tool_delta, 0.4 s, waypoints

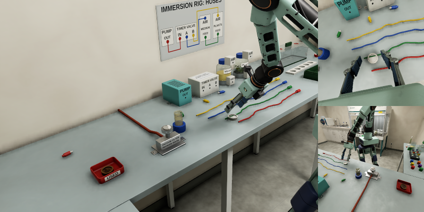R 295 539 1071, -33 80 50, 84 1 54, 72. Base. Camera 607, -4 43 90, 100 10 0

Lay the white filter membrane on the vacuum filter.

R496500514500500500500 B500500500
